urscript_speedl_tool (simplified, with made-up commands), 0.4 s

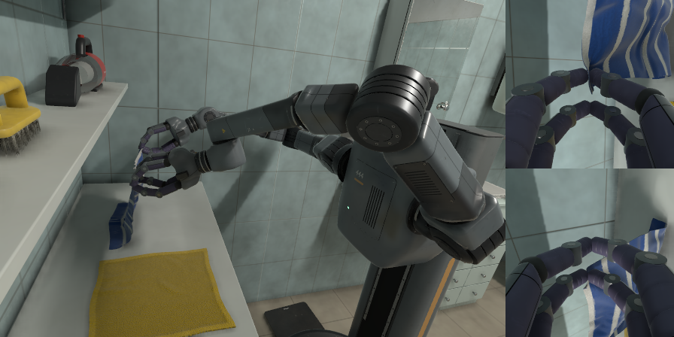R -366 350 1047, -82 45 -36, 43 89 14, 0, tips 22 -4 176, 22 9 177, -22 6 177, -22 -11 178. L -278 352 754, -91 40 3, 41 91 12, 0, tips 22 7 177, 22 -11 177, -22 -5 177, -22 7 177. Camera 1445, 4 35 94, 99 -11 0

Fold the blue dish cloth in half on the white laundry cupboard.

right: speedl(in_tool([-0.004, 0.163, -0.061, -0.36, 0.01, 0.06]), a=5)
right: rq_move(255)
right: set_thumb([0.000, 0.000, 0.000])
right: set_index([0.000, 0.000, 0.000])
right: set_middle([0.000, 0.000, 0.000])
right: set_ring([0.000, 0.000, 0.000])
left: speedl(in_tool([0.023, 0.161, -0.067, -0.21, -0.10, -0.07]), a=5)
left: rq_move(254)
left: set_thumb([0.000, 0.000, 0.000])
left: set_index([0.000, 0.000, 0.000])
left: set_middle([0.000, 0.000, 0.000])
left: set_ring([0.000, 0.000, 0.000])
